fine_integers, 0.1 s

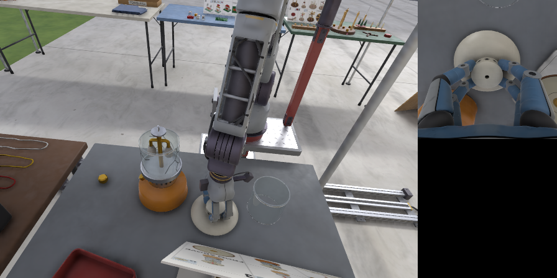R 672 -102 34, -1 0 -100, 94 33 -1, 37, tips 19 -27 146, 18 26 146, -18 26 146, -18 -27 146. Base. Camera 1047 -144 623, -75 0 -66, -6 99 8
67223,-10207,3392,-18162,-25550,47,3719,1881,-2706,14628,1842,2614,14626,-1842,2554,14611,-1842,-2685,14616,0,0,0

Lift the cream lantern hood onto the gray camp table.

67166,-10212,2947,-18166,-25573,33,2231,1850,-1088,14128,1942,114,13726,-1742,55,13710,-1742,-86,13715,4,12,-1
